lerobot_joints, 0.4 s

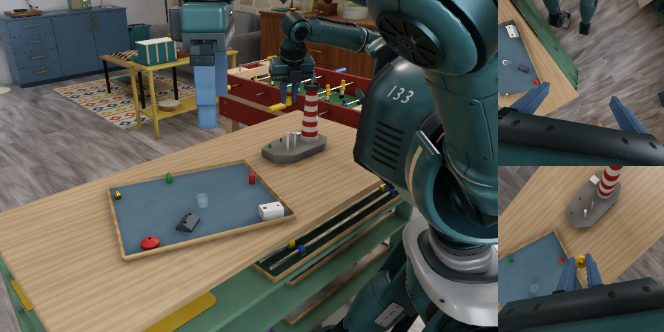R joints 96 104 -79 132 83 -108 -78, 267 -472 253, 5 -29 -96, -98 -21 2, 17. L joints 148 35 -115 96 -44 98 -126, 383 163 452, 0 0 -100, 0 100 0, 110. Torso joints 428. Base. Camera 308 679 622, 6 -89 -45, -100 -6 -1
{"right_j1.pos": 95.6, "right_j2.pos": 104.4, "right_j3.pos": -79.1, "right_j4.pos": 132.0, "right_j5.pos": 83.2, "right_j6.pos": -108.1, "right_j7.pos": -78.2, "right_grip.pos": 16, "left_j1.pos": 147.6, "left_j2.pos": 35.2, "left_j3.pos": -114.6, "left_j4.pos": 95.9, "left_j5.pos": -44.2, "left_j6.pos": 98.4, "left_j7.pos": -126.1, "left_grip.pos": 100, "t1.pos": 428.3, "forward.pos": 0.0, "left.pos": 0.0, "turn_left.pos": 0.0}

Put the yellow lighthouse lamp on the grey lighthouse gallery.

{"right_j1.pos": 86.0, "right_j2.pos": 116.6, "right_j3.pos": -65.6, "right_j4.pos": 121.5, "right_j5.pos": 85.4, "right_j6.pos": -103.6, "right_j7.pos": -106.1, "right_grip.pos": 0, "left_j1.pos": 147.8, "left_j2.pos": 35.2, "left_j3.pos": -114.8, "left_j4.pos": 96.1, "left_j5.pos": -44.1, "left_j6.pos": 98.2, "left_j7.pos": -126.1, "left_grip.pos": 100, "t1.pos": 429.0, "forward.pos": -0.1, "left.pos": 0.1, "turn_left.pos": 0.0}
